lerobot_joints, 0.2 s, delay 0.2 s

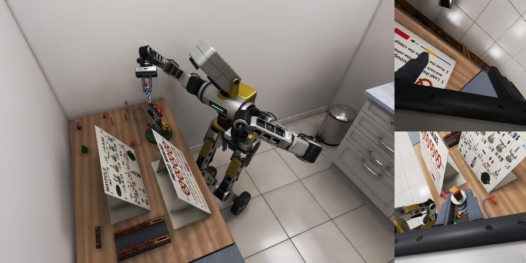R joints 124 108 -76 121 -51 88 -20, 292 -347 352, 52 56 -64, 74 -68 0, 21. L joints 133 65 -93 120 125 -110 61, 299 260 314, 0 0 -100, 0 100 0, 110. Torso joints 342. Base. Camera 891 604 1147, -50 -48 -72, -69 72 -1
{"right_j1.pos": 123.7, "right_j2.pos": 107.5, "right_j3.pos": -75.9, "right_j4.pos": 120.5, "right_j5.pos": -50.7, "right_j6.pos": 88.4, "right_j7.pos": -19.9, "right_grip.pos": 19, "left_j1.pos": 132.7, "left_j2.pos": 65.3, "left_j3.pos": -93.4, "left_j4.pos": 120.3, "left_j5.pos": 124.6, "left_j6.pos": -110.5, "left_j7.pos": 61.0, "left_grip.pos": 100, "t1.pos": 342.0, "forward.pos": 0.0, "left.pos": 0.0, "turn_left.pos": 0.0}

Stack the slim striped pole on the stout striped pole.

{"right_j1.pos": 123.4, "right_j2.pos": 110.7, "right_j3.pos": -76.8, "right_j4.pos": 124.3, "right_j5.pos": -50.8, "right_j6.pos": 86.3, "right_j7.pos": -20.6, "right_grip.pos": 0, "left_j1.pos": 132.7, "left_j2.pos": 65.3, "left_j3.pos": -93.3, "left_j4.pos": 120.3, "left_j5.pos": 124.7, "left_j6.pos": -110.5, "left_j7.pos": 61.0, "left_grip.pos": 100, "t1.pos": 341.9, "forward.pos": 0.0, "left.pos": 0.0, "turn_left.pos": 0.0}
